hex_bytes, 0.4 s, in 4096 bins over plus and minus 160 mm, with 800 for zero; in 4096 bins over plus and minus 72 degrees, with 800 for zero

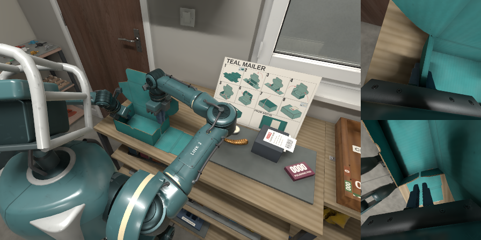R -97 589 627, 0 100 -1, 55 1 84, 9. L -289 679 748, 22 88 41, 88 0 -47, 9. Base. Camera 701, -1 69 73, 100 2 0

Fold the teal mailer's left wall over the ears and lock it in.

50A8647FF7FF80BB1CFDB8058058008028017FDFFC800800800
